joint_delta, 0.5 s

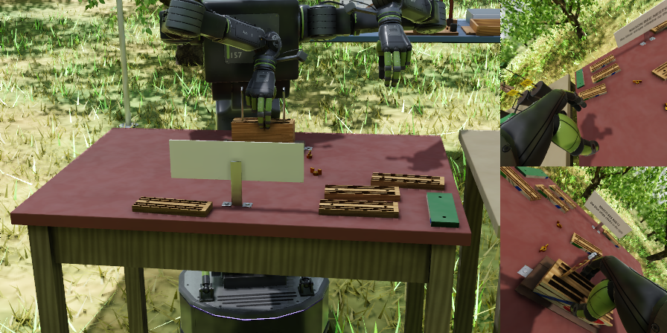R joints 103 -2 -105 129 69 -101 144, 296 23 80, 0 -3 -100, 97 -24 1, 51, tips 15 12 125, 23 78 126, 6 78 126, -10 43 56, -22 42 51. L joints 103 83 -82 127 79 -79 46, 409 326 214, -1 -3 -100, -100 -1 1, 69, tips 15 -4 125, 24 -89 125, 6 -89 125, -10 -40 66, -21 -39 59. Torso joints 352. Base. Camera 2235 -167 616, -94 7 -32, 8 100 -2

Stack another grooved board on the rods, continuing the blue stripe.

R487503506500493486496507t500495500i499505500m500505500r500500500l500500500 L500500500500500500500501t500500500i500500500m500499500r500500500l500500500 B500500500
